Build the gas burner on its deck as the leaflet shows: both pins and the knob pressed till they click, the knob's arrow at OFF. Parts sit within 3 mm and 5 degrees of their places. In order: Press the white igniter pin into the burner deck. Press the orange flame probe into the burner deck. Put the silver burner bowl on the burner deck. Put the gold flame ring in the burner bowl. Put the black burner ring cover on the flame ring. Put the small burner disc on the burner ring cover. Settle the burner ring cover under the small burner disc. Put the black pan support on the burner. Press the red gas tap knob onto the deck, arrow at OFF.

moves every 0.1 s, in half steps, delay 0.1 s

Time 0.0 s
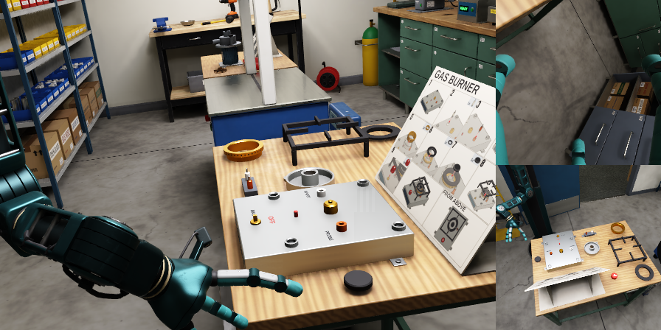C522 R489615377577564497533457416148t500416653i573542653m427542653e401571407

hold
R504492510498506504500t500504500i497498500m503498500
R512480525495516513500t500510503i487492504m513492504
R513472529497524514500t500502500i499499500m501499500
R509472519498526513500t500503499i498499499m502499499
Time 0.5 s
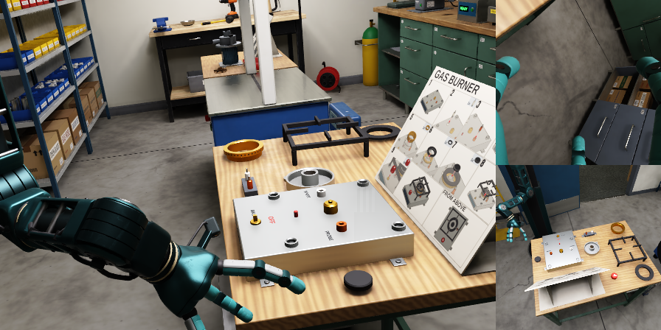C522 R491613380573568490529457415136t500422654i566538655m434538655e400571408

R500472500504528507500t500506499i496498498m504498498
R494470481510528502500t500509499i493496499m507496499
R491470470513528496500t500509499i492495499m508495499
R489468467513526493500t500508499i497498499m503498499
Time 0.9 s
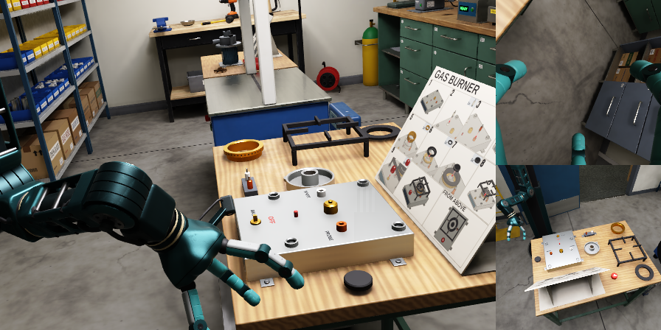C522 R490607378566572479513461409124t500429653i561535653m439535653e399571408

R491476476510518493500i497498500m503498500
R495488488t500499501i493496501m507496501
R499498499500502500500t500511502i476486500m524486500
Rt500501500i499499500m501499500
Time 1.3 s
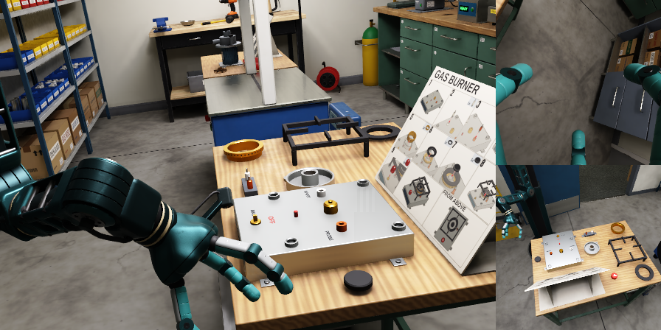C522 R489603374567571476502467406110t500435653i554531653m446531653e399571409

Rt500510499i493496499m507496499
Rt500496499i511506499m489506499
hold
Rt500494500 B500500501
